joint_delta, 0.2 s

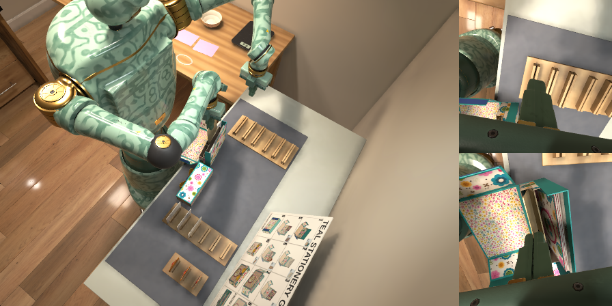R joints 95 -5 -98 104 -135 109 154, 334 76 963, 13 -8 -99, 98 18 12, 0. L joints 119 63 -119 125 120 -92 -4, 389 283 996, -1 0 -100, 100 0 -1, 0. Torso joints 342. Base. Camera 667 -402 1875, -20 41 -89, 83 55 7

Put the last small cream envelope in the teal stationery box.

R474527496524480471513500 L500499500500500500500500 B500500500
